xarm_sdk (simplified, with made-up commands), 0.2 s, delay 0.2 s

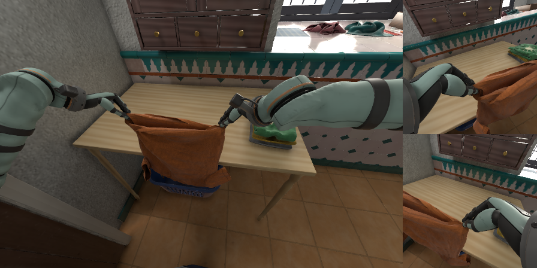R 517 15 1005, -2 58 -81, 100 1 -1, 0, tips 13 38 104, 18 43 106, 3 39 106. L 516 316 1007, -1 -57 -82, -100 -1 1, 0, tips 14 -35 105, 18 -44 106, 3 -38 105. Base. Head 10 33. Camera 198 11 1288, 68 15 -71, 17 -98 -4
right.set_servo_cartesian([517.4, 14.6, 1005.1, -179.0, -35.4, 89.9])
right.set_gripper_position(0)
right.move_thumb(13.2, 37.8, 103.8)
right.move_index(18.5, 43.5, 105.9)
right.move_middle(2.8, 39.2, 106.0)
left.set_servo_cartesian([515.7, 316.1, 1007.2, 179.1, -34.5, -89.0])
left.set_gripper_position(0)
left.move_thumb(13.7, -35.2, 105.3)
left.move_index(18.0, -44.5, 106.1)
left.move_middle(3.3, -37.9, 105.2)
base.move(0.0, 0.0, 0.0)
head.move(10.0, 33.0)

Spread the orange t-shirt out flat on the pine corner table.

right.set_servo_cartesian([515.0, 20.1, 968.4, -179.0, -35.0, 89.8])
right.move_thumb(17.4, 67.6, 85.6)
right.move_index(15.2, 20.4, 93.6)
right.move_middle(5.1, 26.9, 97.8)
left.set_servo_cartesian([513.5, 322.7, 969.2, 179.0, -35.0, -89.0])
left.move_thumb(17.5, -69.7, 85.8)
left.move_index(15.5, -22.1, 94.3)
left.move_middle(4.8, -27.4, 98.2)
base.move(-0.2, 0.6, 0.1)
